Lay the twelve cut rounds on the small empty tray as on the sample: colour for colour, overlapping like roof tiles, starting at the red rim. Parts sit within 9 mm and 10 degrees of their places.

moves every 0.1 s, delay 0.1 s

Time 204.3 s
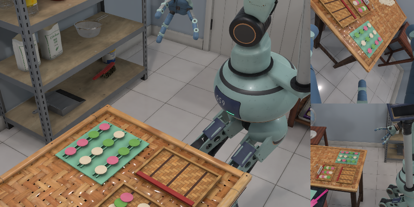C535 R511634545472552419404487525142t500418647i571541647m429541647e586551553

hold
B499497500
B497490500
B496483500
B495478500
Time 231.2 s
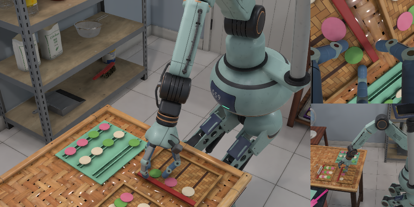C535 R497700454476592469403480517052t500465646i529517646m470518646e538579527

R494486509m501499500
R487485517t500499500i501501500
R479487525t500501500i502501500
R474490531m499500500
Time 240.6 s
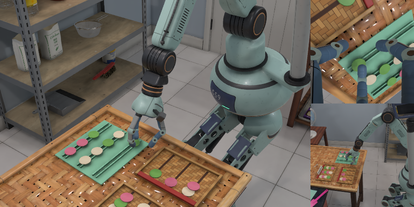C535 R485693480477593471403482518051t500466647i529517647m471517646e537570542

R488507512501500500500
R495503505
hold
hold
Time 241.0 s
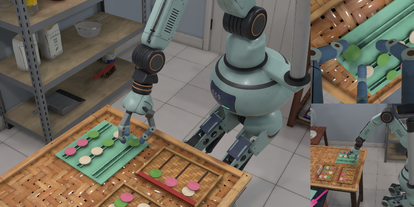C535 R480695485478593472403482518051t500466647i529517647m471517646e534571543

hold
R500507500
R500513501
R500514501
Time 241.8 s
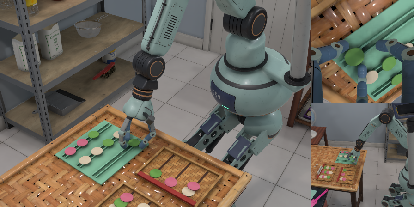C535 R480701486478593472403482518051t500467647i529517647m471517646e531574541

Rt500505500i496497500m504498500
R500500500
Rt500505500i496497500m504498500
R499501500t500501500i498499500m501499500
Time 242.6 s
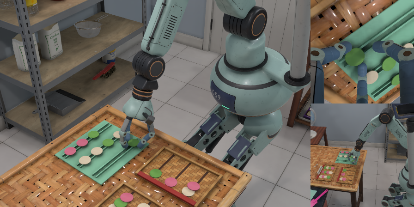C535 R480701486477593472403482518040t500472647i524514647m475515647e531574541

R505486495
R511484488m502498499
R519486479i499500500
R525489471500499500500
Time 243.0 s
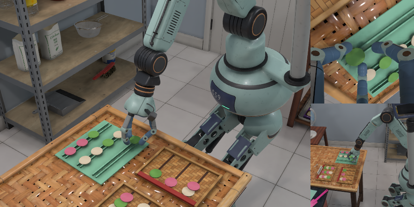C535 R482696483477593472403482518038t500473646i523513646m476515646e534571542

R529493465499499500500
R532496463
R533499463
R533501463499499501500t500501500
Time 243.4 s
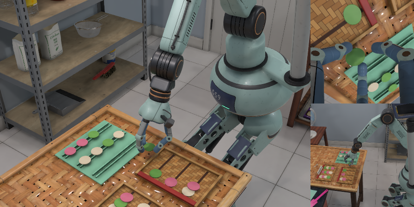C535 R494692469477593471403482517038t500473646i522513646m476514646e540570537

R530503465
R528506469
R521508477
R514508485
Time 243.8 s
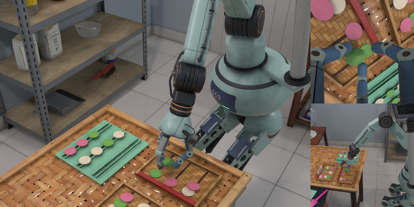C535 R508693454477593471403481516038t500473646i522513646m476514646e545574529

R507505493
hold
R500500500499500500500
hold
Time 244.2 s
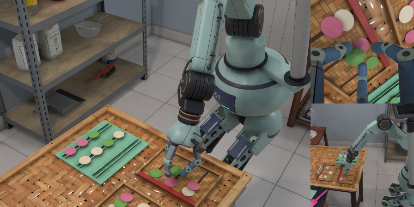C535 R511696450477593470403481516038t500473646i522513646m476514646e546576526

hold
R500507500
R500514500
R500514500
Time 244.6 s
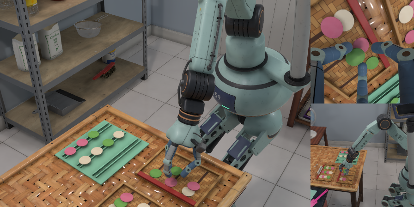C535 R511697450477592470403481516038t500473646i522513646m476514646e545576526

R500509500
R501504500
hold
hold
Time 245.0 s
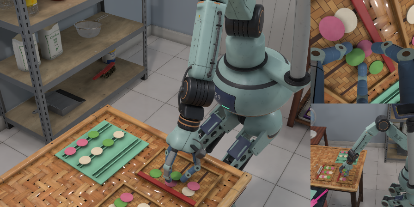C535 R511701450477592470403481516038t500473646i522513646m476514646e545578524

hold
Rm501499500
Rm501500500
R499500500t500498500i502501500m498501500
Rt500495500i504502500m496502500
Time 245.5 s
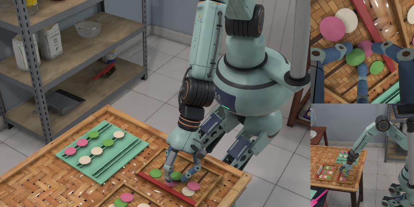C535 R512701450477592470403481516038t500473646i522513646m476515646e545578524

R500500500t500495500i505503500m495502500
Rm497501500
Rt500497500
Rt500497500
hold
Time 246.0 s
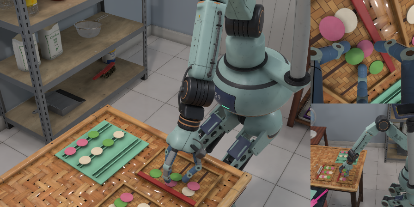C535 R512701450477592470403481516047t500468646i527516646m472516646e545578524

Rt500497501
R500498500
R500494500
R497489503
R491485509t500501500i501501500
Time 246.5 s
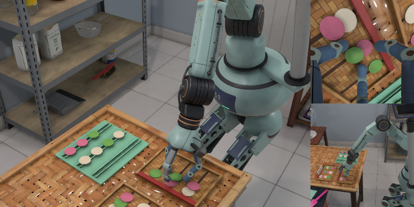C535 R511699450477592470403481516049t500466647i527516646m472516646e545578524

R482484518
R473487527
R468490533i501500501
R465493537501501499500
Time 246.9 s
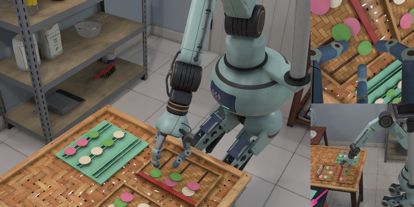C535 R503693459477592470403481516049t500467647i528517646m472516646e543573531

R462495539
R461498539m499501500
R462500539
R463502539501500500500
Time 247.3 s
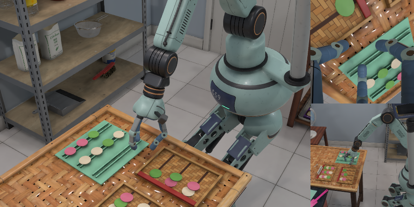C535 R486691476477593470403482517050t500467647i529517647m471516646e538570540

R464503537
R466505535
R472507529501501500500
R481509521
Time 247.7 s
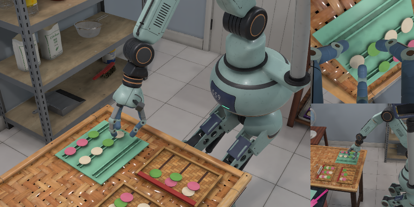C535 R471693492478593471403482517051t500467647i529517647m471517646e532571546

R488507512
R495503505
hold
hold
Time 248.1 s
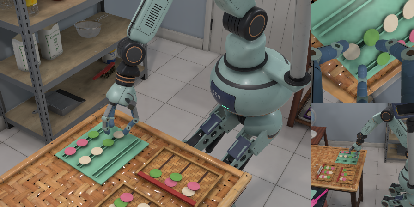C535 R467695496478593471403482518051t500467647i529517647m471517646e528572548

hold
R500507499
R500514499
R500515499
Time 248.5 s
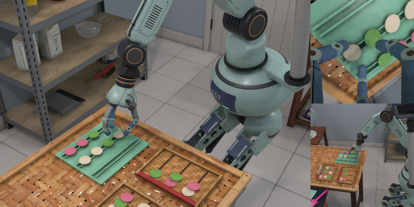C535 R467697496478593472403482518051t500467647i529517647m471517646e528573547

R500511499
R501506500
hold
Rt500499500
